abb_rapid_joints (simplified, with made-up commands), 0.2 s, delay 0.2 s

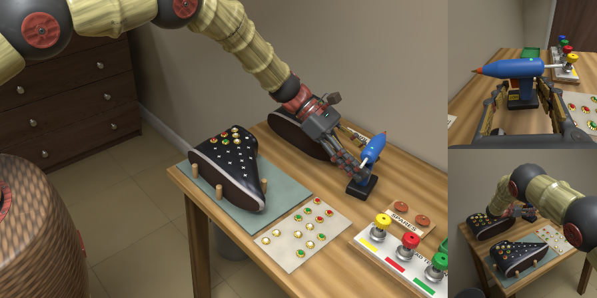R joints -7 68 14 56 -81 60 -48, 869 -129 81, 35 -82 -46, -92 -39 0, 66. Torso joints 265. Camera 226 -577 694, 38 68 -63, 88 -48 0
MoveAbsJ [-7.4,67.7,13.7,56.5,-81.4,59.9,-47.8], v10, fine, tool0;
g_MoveTo 66.3;
Set_torso [264.8];

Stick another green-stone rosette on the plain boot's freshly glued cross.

MoveAbsJ [-10.8,61.3,15.5,62.5,-79.0,60.4,-46.7], v200, fine, tool0;
g_MoveTo 26.3;
